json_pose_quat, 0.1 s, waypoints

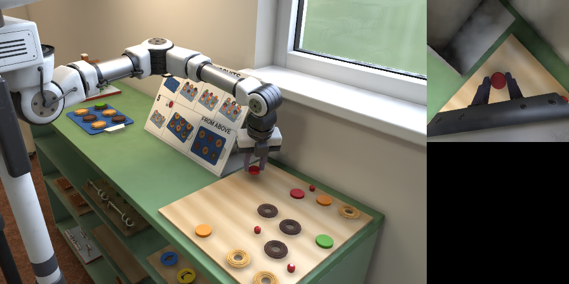R 642 -343 46, 17 18 -97, 73 -68 0, 33. Camera -80 -787 560, 69 56 -46, 64 -77 0
{"arm": {"position": [0.642, -0.343, 0.046], "rotation": [0.049, -0.910, -0.394, -0.117], "gripper": 0.033}}

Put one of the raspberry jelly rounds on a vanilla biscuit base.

{"arm": {"position": [0.608, -0.332, 0.076], "rotation": [0.045, -0.910, -0.396, -0.118], "gripper": 0.031}}
